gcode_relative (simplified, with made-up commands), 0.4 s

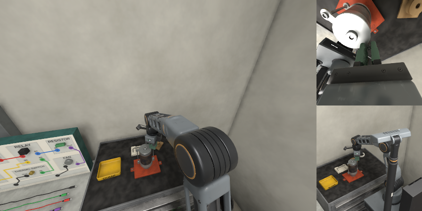R 470 59 178, -1 0 -100, 83 -56 -1, 13. Base. Camera 28 143 673, 86 -23 -46, -25 -97 0

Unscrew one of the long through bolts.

G91 G1 X0.0 Y0.0 Z0.0 A-0.4 B0.1 C-31.3 S0.0
